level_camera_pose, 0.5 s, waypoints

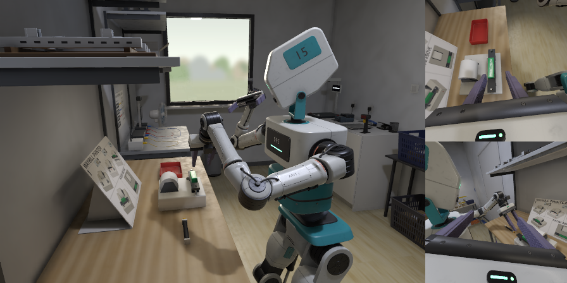R 141 174 1256, -36 12 -93, -87 31 38, 128. L -51 386 1087, -17 80 58, 97 1 26, 55. Base. Camera 580, 0 26 97, 100 1 0
R535543564464512407413531538128 L487597522483580558597501526055 B500500500

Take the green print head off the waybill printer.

R535543564464512407413531537128 L477606537492589545599500517055
